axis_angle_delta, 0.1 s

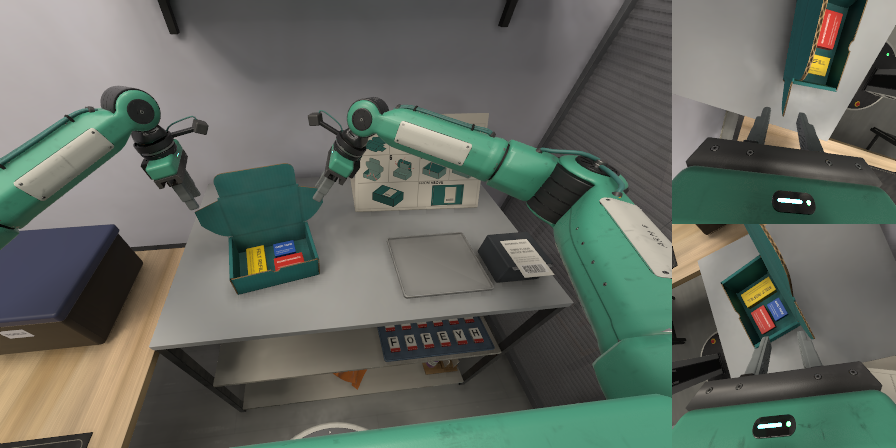R 653 -19 209, 1 50 -86, 98 -16 -8, 40. L 643 276 218, -3 -15 -99, -98 -20 6, 39. Base. Head -6 46. Camera 136 -7 624, 69 -7 -72, -10 -100 0

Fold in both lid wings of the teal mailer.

right position: 2.5 -1.4 -0.3; rotation: 0.19 -0.11 0.97 9.7; gripper: 3.8
left position: 0.0 0.0 0.0; rotation: 0.92 0.39 -0.10 0.1
base: 0.0 0.0 0.0
head: 0.1 0.0
